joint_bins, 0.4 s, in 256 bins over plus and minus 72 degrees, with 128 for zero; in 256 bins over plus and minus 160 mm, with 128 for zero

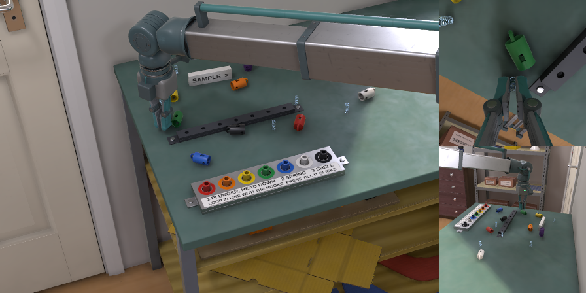R joints 35 80 218 218 0 -80 95, 777 -504 29, 0 0 -100, -77 64 0, 7. Torso joints 695. Base. Camera 742 738 1059, -5 -74 -67, -99 11 -5

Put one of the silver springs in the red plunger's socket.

124 132 107 107 128 124 132 12 128 128 128 128
